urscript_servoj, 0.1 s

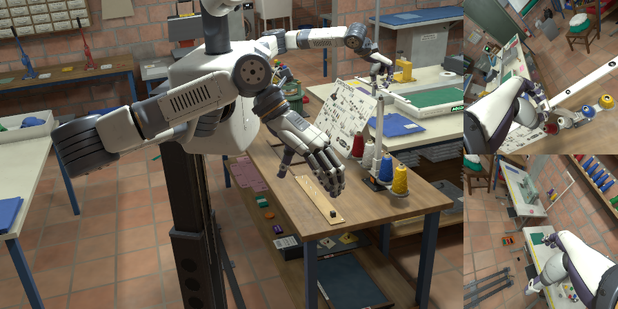R joints 65 110 -38 135 -91 78 -132, 359 -419 561, 0 -1 -100, 96 -29 0, 96, tips 15 -12 123, 21 106 124, 4 106 125, -13 107 122, -28 104 102. L joints -34 87 39 108 61 -71 51, 487 537 435, -1 0 -100, -85 -52 1, 22, tips 15 -27 124, 24 -64 125, 5 -64 126, -11 -43 56, -22 -41 51. Torso joints 915. Base. Camera 471 -1135 976, -31 84 -44, 95 30 -10
servoj([1.1380, 1.9201, -0.6702, 2.3500, -1.5955, 1.3698, -2.3045]) # right
rq_move(0) # right
set_thumb([0.015, -0.012, 0.123]) # right
set_index([0.021, 0.106, 0.124]) # right
set_middle([0.004, 0.106, 0.125]) # right
set_ring([-0.013, 0.107, 0.122]) # right
set_little([-0.028, 0.104, 0.102]) # right
servoj([-0.5916, 1.5188, 0.6746, 1.8859, 1.0686, -1.2432, 0.8910]) # left
rq_move(196) # left
set_thumb([0.015, -0.027, 0.124]) # left
set_index([0.024, -0.064, 0.125]) # left
set_middle([0.005, -0.064, 0.126]) # left
set_ring([-0.011, -0.043, 0.056]) # left
set_little([-0.022, -0.041, 0.051]) # left
set_torso([0.915])
set_base([0.000, 0.000, 0.0000])

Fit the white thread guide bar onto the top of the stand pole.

servoj([1.1406, 1.9241, -0.6718, 2.3514, -1.5926, 1.3677, -2.3057]) # right
servoj([-0.5937, 1.5374, 0.6647, 1.8672, 1.0763, -1.2148, 0.8874]) # left
rq_move(235) # left
set_thumb([0.017, -0.055, 0.114]) # left
set_index([0.022, -0.050, 0.121]) # left
set_middle([0.005, -0.051, 0.120]) # left
set_ring([-0.011, -0.043, 0.055]) # left
set_little([-0.021, -0.041, 0.051]) # left
set_base([0.000, 0.000, -0.0001])
